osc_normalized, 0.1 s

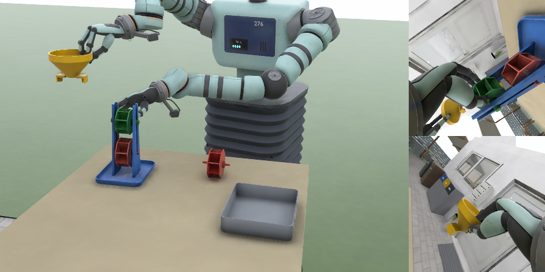R 767 -169 1140, 49 -27 -83, 71 -42 56, 0, tips 13 32 104, 18 41 105, 3 43 105. L 637 -139 964, 93 25 -28, -26 97 0, 30, tips 13 -19 104, 17 -61 105, 3 -62 105. Base. Camera 1793 647 1366, -86 -41 -31, -44 90 3

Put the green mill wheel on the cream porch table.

[0.000, 0.000, 0.000, 0.000, 0.000, 0.000, 1.00, 0.000, 0.000, 0.000, 0.000, 0.000, 0.000, 0.000, 0.000, 0.000, -0.001, 0.000, 0.086, 0.000, 0.000, 0.000, 0.61, 0.000, 0.000, 0.000, 0.000, 0.000, 0.000, 0.000, 0.000, 0.000, 0.000, 0.000, 0.000]
